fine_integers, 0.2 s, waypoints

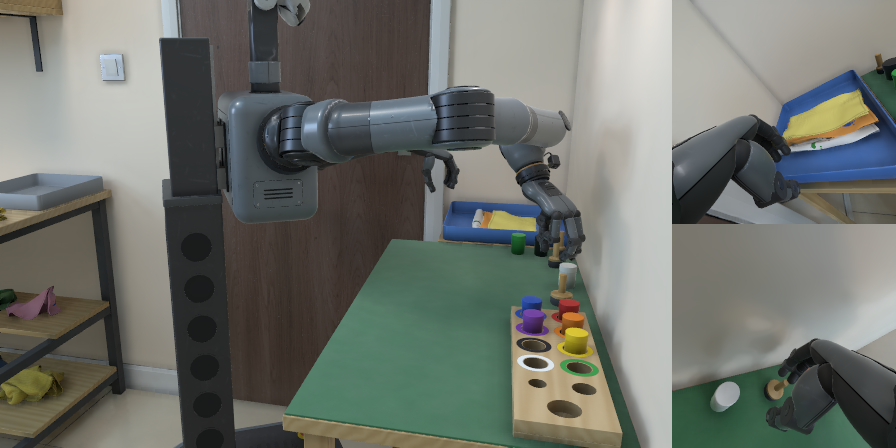R 560 -305 856, 0 0 -100, 15 -99 0, 45, tips 17 16 124, 26 78 125, 6 78 124, -13 40 67. L 571 244 876, 17 0 -99, -99 4 -17, 37, tips 17 -20 124, 26 -73 125, 6 -73 125, -15 -73 121. Base. Camera -157 -1297 1220, 26 93 -26, 96 -27 -1
56033,-30462,85610,31308,2313,5,4541,1704,1585,12357,2637,7790,12452,560,7761,12443,-1306,3983,6698,57070,24408,87583,-20893,21799,-1787,3662,1684,-2023,12373,2592,-7320,12479,560,-7349,12475,-1495,-7340,12102,0,0,0

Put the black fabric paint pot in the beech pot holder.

58450,-25985,85494,31298,2449,2,4555,1716,1584,12358,2676,7840,12449,560,7718,12434,-1316,3974,6698,57046,24413,87612,-20894,21806,-1797,3678,1692,-2000,12375,2626,-7323,12477,560,-7355,12471,-1532,-7342,12099,-3,0,-1
